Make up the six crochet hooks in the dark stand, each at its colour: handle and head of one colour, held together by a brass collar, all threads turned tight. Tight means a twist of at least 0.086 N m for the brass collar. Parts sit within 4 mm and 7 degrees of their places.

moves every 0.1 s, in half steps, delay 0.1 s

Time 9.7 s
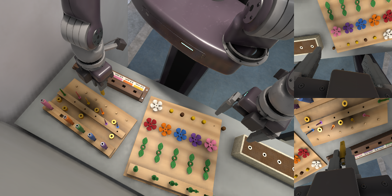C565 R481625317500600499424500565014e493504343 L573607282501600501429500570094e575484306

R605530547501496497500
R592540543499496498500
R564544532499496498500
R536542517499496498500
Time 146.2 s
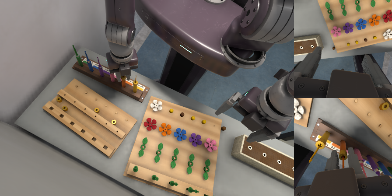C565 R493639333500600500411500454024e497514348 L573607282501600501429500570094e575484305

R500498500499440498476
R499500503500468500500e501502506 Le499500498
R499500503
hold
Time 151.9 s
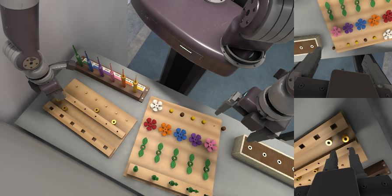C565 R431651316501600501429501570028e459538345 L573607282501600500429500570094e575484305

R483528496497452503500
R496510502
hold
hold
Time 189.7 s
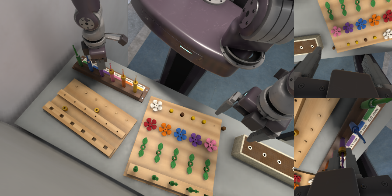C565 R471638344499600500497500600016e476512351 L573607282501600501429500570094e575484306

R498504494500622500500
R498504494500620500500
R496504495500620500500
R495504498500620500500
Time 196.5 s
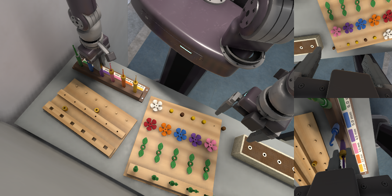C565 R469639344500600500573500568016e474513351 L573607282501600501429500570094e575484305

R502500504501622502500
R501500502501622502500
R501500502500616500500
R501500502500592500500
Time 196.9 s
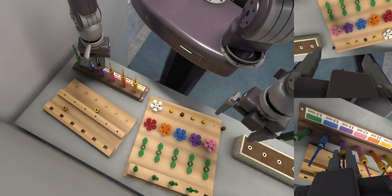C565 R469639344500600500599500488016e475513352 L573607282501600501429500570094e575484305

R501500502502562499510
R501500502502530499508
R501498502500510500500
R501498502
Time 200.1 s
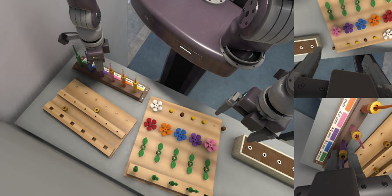C565 R469639344500600500533500406019e475513352 L573607282501600501429500570094e575484306

hold
R498500501500500500500
hold
R501498502
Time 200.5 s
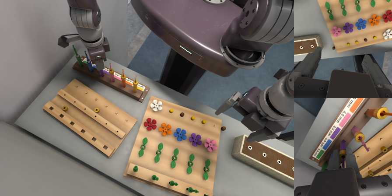C565 R469639344500600500537500407016e475513351 L573607282501600501429500570094e575484306

hold
hold
R501500502
R501500502500526500500
R501500502500574500500
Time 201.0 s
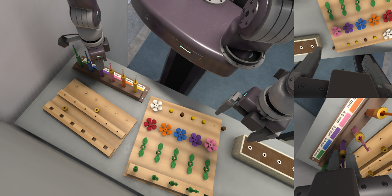C565 R469639344500600500535500406016e475513351 L573607282501600501429500570094e575484306

R501500502500610500500
R501500502500620500500
R501500502502616499500
R501500502502604499500
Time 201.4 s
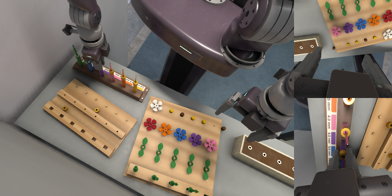C565 R469639344500600499460499408016e474513351 L573607282501600501429500570094e575484306

R502500504503596501500
R502500504500598500500e509502511 Le500500500
R502500504500602500500
R502500504500608500500
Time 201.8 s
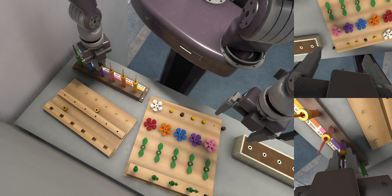C565 R469639344500600500409500458016e475513352 L573607281501600501429500570094e575484306

R499500503502616499500
R501500502502620499500
R501500502502622499500
R502500504501622502500
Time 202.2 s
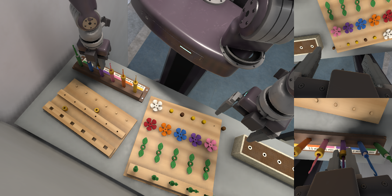C565 R469639344500600500409500540016e475513351 L573607282501600501429500570094e575484306

R502500504501622502500
R502500504501620502500
R501500502500622500500
R499500503500622500500
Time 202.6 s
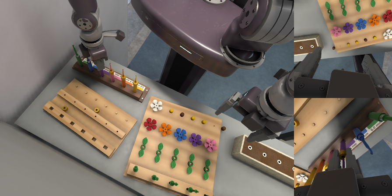C565 R469639344500600500473500596016e475513352 L573607282501600501429500570094e575484306

R500500504502622499500
R502500504503622501500
R502500504503622501500
R502500504501620502500
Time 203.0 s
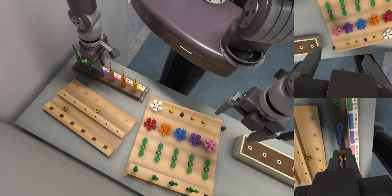C565 R469639344500600500558500581016e475513351 L573607282501600501429500570094e575484306

R502500504501620502500
R502500504500622500500
R501500502500622500500
R501500502502602499500
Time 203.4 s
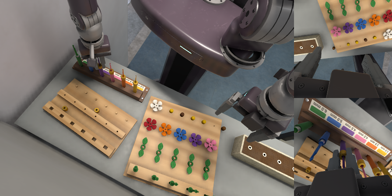C565 R469639344500600499600500506016e475513352 L573607282501600501429500570094e575484306

R501500502502574499510
R501500502500542500508
R502500504500516500500
R501498502
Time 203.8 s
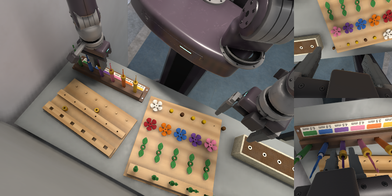C565 R469639344500600500592500460024e474513351 L573607282501600501429500570094e575484306

hold
R501498502500470500500
R501500502500426500500
R501500502500396500500
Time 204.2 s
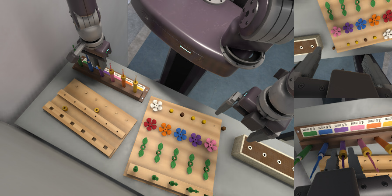C565 R469639344500600500596500473024e474513351 L573607282501600501429500570094e575484306

R501498502500386500500
R501498502499384498500
R501498502499384498500
R501500502499386498500
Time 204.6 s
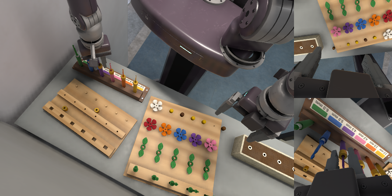C565 R470639344500600500585500553024e474513351 L573607282501600501429500570094e575484306

R498498501497386499500
R501498502497386499500
R501500502500386500500
R501500502500386500500
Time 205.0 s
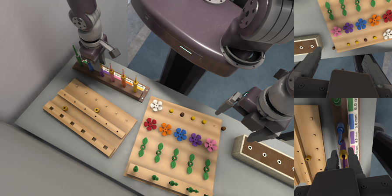C565 R469639344500600500518500598024e475513351 L573607282501600501429500570094e575484306

R501500502499386498500
R501498502499386498500
R501498502500386500500
R501500502500386500500
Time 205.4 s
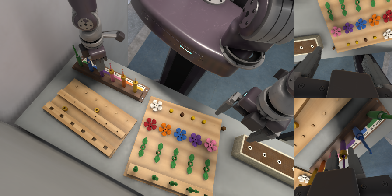C565 R469639344500600500439500579024e474513351 L573607282501600501429500570094e575484306

R501500502499386498500
R501498502499386498500
R502498504498388501500
R502500504498404501500
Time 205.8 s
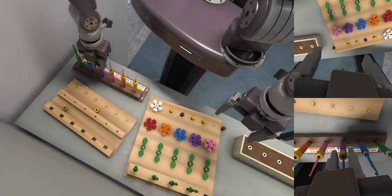C565 R469639344500600500400500508024e474513351 L573607282501600501429500570094e575484306

R501500502500428500476
R501500502500458500500
R500498500500484500500
hold
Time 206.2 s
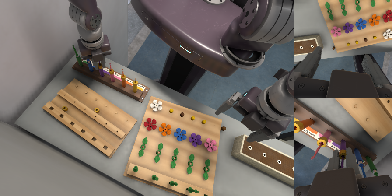C565 R469639344500600500407500463016e474513351 L573607282501600501429500570094e575484306

hold
hold
hold
hold
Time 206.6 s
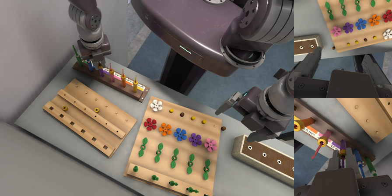C565 R469639344500600500407500463016e474513351 L573607282501600501429500570094e575484306

R501500502500546500500
R501500502500592500500
R501498502500614500500
R501498502500616500500
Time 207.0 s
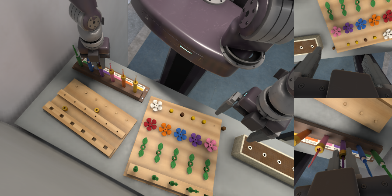C565 R469639344500600500401500515016e475513352 L573607282501600501429500570094e575484306

R501498502501614502500
R501500502501614502500
R501500502500614500500
R499500503500614500500
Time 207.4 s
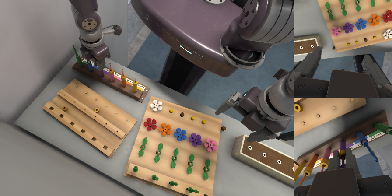C565 R469639344500600500445500584016e475513351 L573607282501600501429500570094e575484306

R500498504500614500500
R501498502502614499500
R501498502503614501500
R501500502501614502500
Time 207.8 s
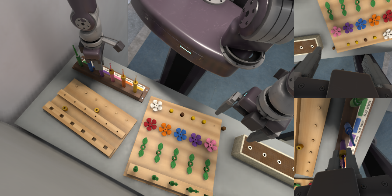C565 R469639344500600500525500597016e474513351 L573607282501600501429500570094e575484306

R502500504501616502500
R501500502500616500500
R501500502500616500500
R502500504500612500500
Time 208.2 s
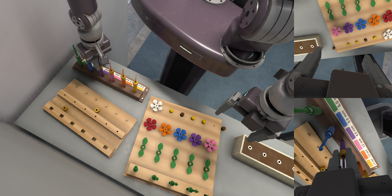C565 R469639344500600500588500548018e475513351 L573607282501600501429500570094e575484306

R502500504503590501500
R501500502502562499500
R501500502500532500500
hold
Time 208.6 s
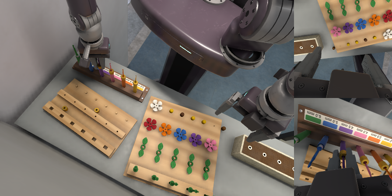C565 R469639344500600500600500501016e474513351 L573607282501600501429500570094e575484306

hold
hold
hold
R501498502500546500500
R501498502500586500500
